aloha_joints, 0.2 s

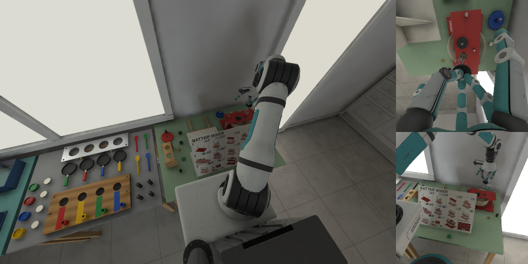R joints 35 51 71 0 58 23, 602 -382 1084, 0 1 -100, 52 -86 -1, 4, tips 0 -9 146, 92 -30 144, 6 8 147, -6 9 146, -89 -29 145. Torso joints 860. Base. Camera 11 164 1795, 54 -16 -83, -28 -96 0
[0.616, 0.891, 1.240, 0.005, 1.014, 0.409, 0.02, 0.000, -0.009, 0.146, 0.092, -0.030, 0.144, 0.006, 0.008, 0.147, -0.006, 0.009, 0.146, -0.089, -0.029, 0.145, 0.860, 0.000, 0.000, 0.000]

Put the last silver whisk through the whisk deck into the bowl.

[0.627, 0.951, 1.196, 0.002, 0.991, 0.399, 0.00, 0.000, 0.004, 0.138, 0.092, -0.030, 0.144, -0.001, -0.002, 0.140, 0.000, 0.000, 0.139, -0.089, -0.029, 0.145, 0.860, 0.000, 0.000, 0.000]
